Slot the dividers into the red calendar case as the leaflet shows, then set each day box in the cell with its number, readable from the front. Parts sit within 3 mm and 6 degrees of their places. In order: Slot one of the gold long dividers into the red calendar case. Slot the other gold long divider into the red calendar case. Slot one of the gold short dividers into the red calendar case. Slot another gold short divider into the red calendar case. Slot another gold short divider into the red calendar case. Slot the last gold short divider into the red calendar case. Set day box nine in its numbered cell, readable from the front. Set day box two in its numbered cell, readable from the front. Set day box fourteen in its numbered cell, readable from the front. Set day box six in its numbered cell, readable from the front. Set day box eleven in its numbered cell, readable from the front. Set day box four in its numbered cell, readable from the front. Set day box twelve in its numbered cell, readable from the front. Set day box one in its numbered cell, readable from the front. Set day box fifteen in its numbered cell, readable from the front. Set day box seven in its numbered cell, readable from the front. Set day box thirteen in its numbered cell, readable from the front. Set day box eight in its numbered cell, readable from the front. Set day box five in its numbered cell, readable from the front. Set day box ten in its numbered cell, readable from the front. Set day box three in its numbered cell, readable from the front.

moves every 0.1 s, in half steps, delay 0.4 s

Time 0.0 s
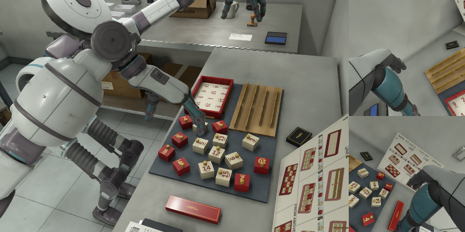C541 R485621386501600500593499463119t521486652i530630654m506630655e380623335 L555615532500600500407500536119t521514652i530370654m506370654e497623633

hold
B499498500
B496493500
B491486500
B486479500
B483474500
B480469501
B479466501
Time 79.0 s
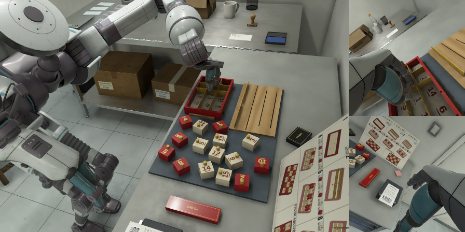C541 R433621337500600500593500463119t521486652i530630654m506630655e319630311 L522675502503600502459503409015t522459653i533422655m509424655e477605583

L554500495498566499500e479528548
L556500494498568499500e482548551
L557504496497568501500e483566554
L557502496496570500500
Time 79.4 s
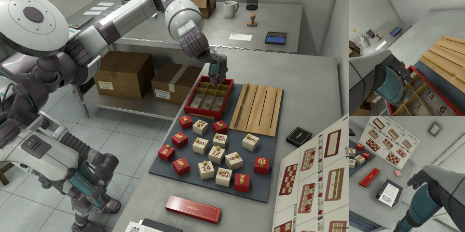C541 R433621337500600500593500463119t521486652i530630654m506630655e319630311 L529670502501600502436502423014t522459653i533424655m509424655e474604587

L555506496496570500500
L556512494496568498500
L556524494496568498500
L553530497496562500500e488522521
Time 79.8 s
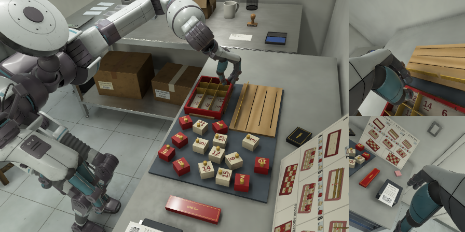C541 R433621337500600500593500463119t521486652i530630654m506630655e319630311 L541670500500600501407500462014t522459653i533424655m509424655e471612596

L546524498496552500500
L530512497496538498500
L517504497498522499500
L507502499498510499500
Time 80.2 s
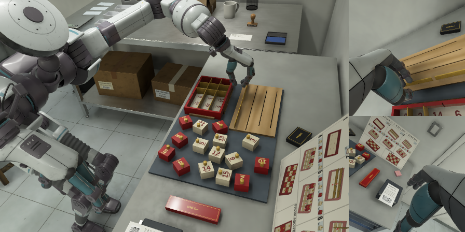C541 R432621337500600500593500463119t521486652i530630654m506630655e319630311 L553674499499600501401499516014t522459653i533424655m509424655e468620603

hold
hold
hold
L500508500
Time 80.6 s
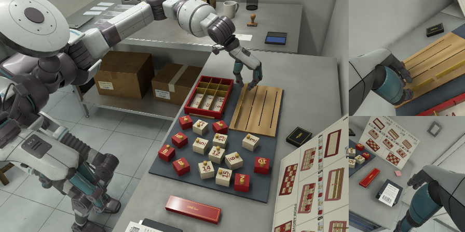C541 R433621337500600500593500463119t521486652i530630654m506630655e319630311 L558676498499600500406499535014t522459653i533424655m509424655e468622603

L500516500
L500526500
L500528500
L499526502
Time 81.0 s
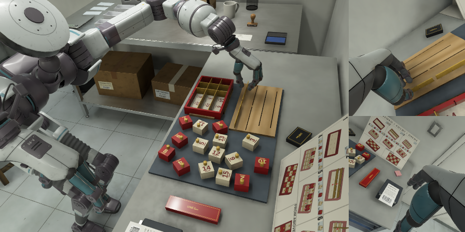C541 R433621337500600500593500463119t521486652i530630654m506630655e319630311 L558676499499600500406499535014t522459653i533424655m509424655e468622603

L499518502
L500508500
hold
Lt500499500i500502500m501503499
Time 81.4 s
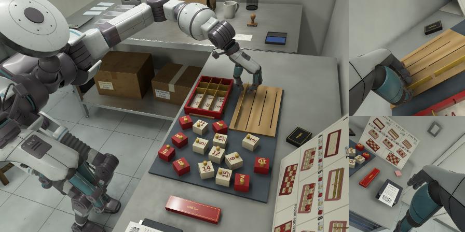C541 R433621337500600500593500463119t521486652i530630654m506630655e319630311 L558681499499600500406499535014t522459653i533424655m509424655e468624603

Lt500496500i500505500m501506499
Li500505500
Lt500496500i500506500m500505500
Lt500496500i500506500m500505500
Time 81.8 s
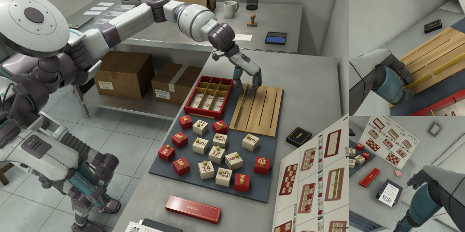C541 R433621337500600500593500463119t521486652i530630654m506630655e319630311 L558683499499600500406499535014t522459653i533425655m509425655e468625604

Lt500496500i500506500m500505500
Lt500496500
Lt500498499i500501499m499501499
Lt500495498i499502499m499502499
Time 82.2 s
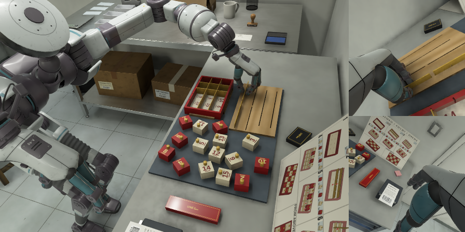C541 R433621337500600500593500463119t521486652i530630654m506630655e319630311 L558683499499600500406499535003t522455653i534431655m509431654e468625604

Lt500493497i499503498m499502498
Li499504499m500503499
hold
L500492500
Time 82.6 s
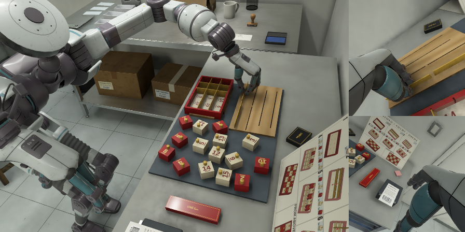C541 R433621337500600500593500463119t521486652i530630654m506630655e319630311 L558683499499600500406499535000t522454653i534434655m509434654e468624604

L500482500
L498460499e499482497
L496442500500496500500e496474498
L487438498500486500500
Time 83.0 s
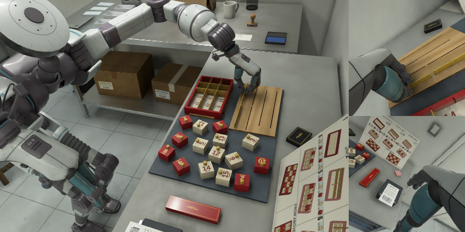C541 R433621337500600500593500463119t521486652i530630654m506630655e319630311 L558683499499600500406499535000t521453653i533434655m509434654e468625604

L476456495500474500500
L462472491501458498500
L452490490502444496500
L442498487504434497500e517470470
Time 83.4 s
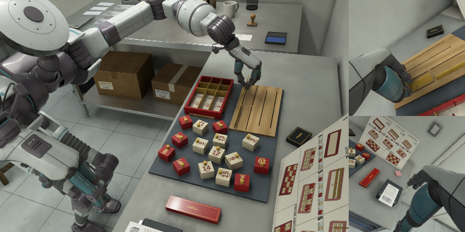C541 R433621337500600500593500463119t521486652i530630654m506630655e319630311 L557673499499600499405500533000t521453653i533435655m509434654e468621604

L437500487503430499500
L437498487503428499500
L438500486505428498500
L438502486506428501500e539468428
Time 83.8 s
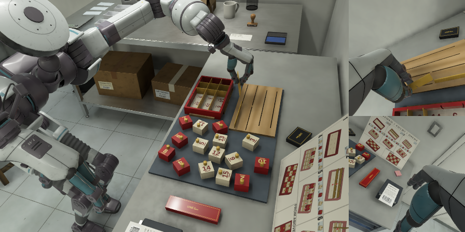C541 R433621337500600500593500463119t521486652i530630654m506630655e319630311 L547669497501600499400501494000t521453653i533435655m509434654e469617600

L438502486506430501500e538472425
L438504486506430501500e536476426
L440512487505432503500e528462424
L450512489505440503500e519456434
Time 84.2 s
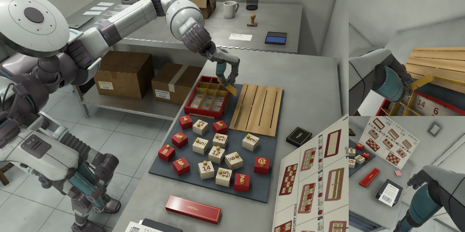C541 R433621337500600500593500463119t521486652i530630654m506630655e319630311 L536669495503600500413503451000t521453653i533435655m509434654e473613593

L460508492505450503500e510452443
L471506495504468502500t501494499m499504498e505468462
L486500498501484503500e501482479
L496500498501494503500
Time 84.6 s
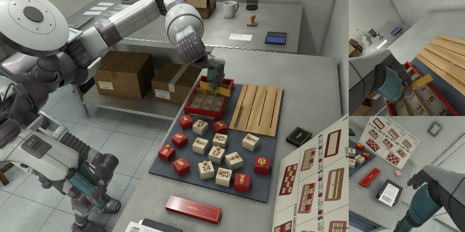C541 R433621337500600500593500463119t521486652i530630654m506630655e319630311 L523670492503600503447504415000t521453653i533435655m509434654e480607579

L500500500
hold
hold
hold
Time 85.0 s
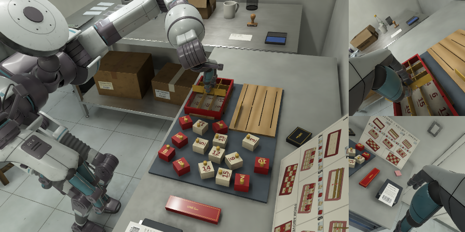C541 R432621337500600500593500463119t521486652i530630654m506630655e319630311 L518671491502600505465505407000t521453653i533434655m509434654e481600571

L500504500502498501500
L500508500504498502500e502492487
L502510501506498501500e501486485
L502508501506498501500e502490487
L501506498504498502500e503496488
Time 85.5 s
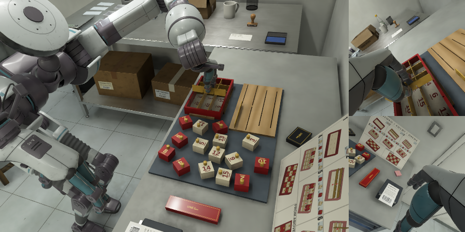C541 R433621337500600500593500463119t521486652i530630654m506630655e319630311 L518671491501600505465505406000t521453653i533434655m509434654e481600571

L501504498503500504500e502496492
L501504498502502505500
L501502498501504503500
L502500496499506502500
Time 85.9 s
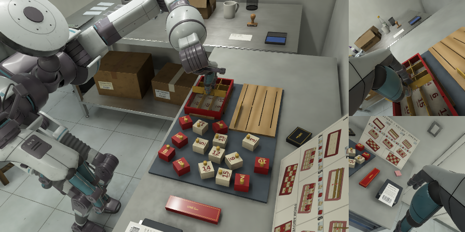C541 R433621337500600500593500463119t521486652i530630654m506630655e319630311 L518673492500600509467509406000t521453653i533434655m509434654e481598568

L499502497499506502500
L499502497502506501500
L499502497
L499502497499496497500
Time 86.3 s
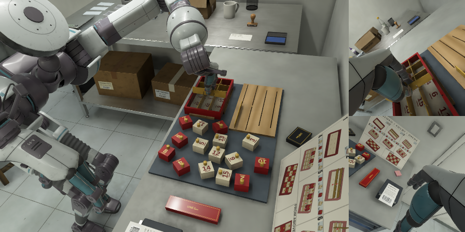C541 R433621337500600500593500463119t521486652i530630654m506630655e319630311 L519673491498599510465509407000t521453653i533434655m509434654e482598567

L499504502497490496500
L499504502499492497500
hold
L500500500
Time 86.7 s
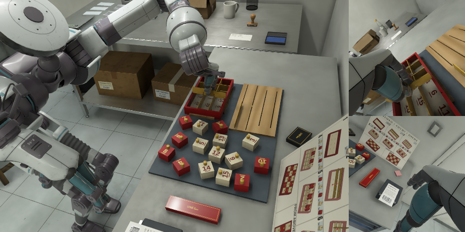C541 R433621337500600500593500463119t521486652i530630654m506630655e319630311 L518674491498599510463509408000t522453653i534434655m509434654e482598566

hold
L500500500498500499500
L499502502495502496500
L498504504494502495500
L498502504495504496500
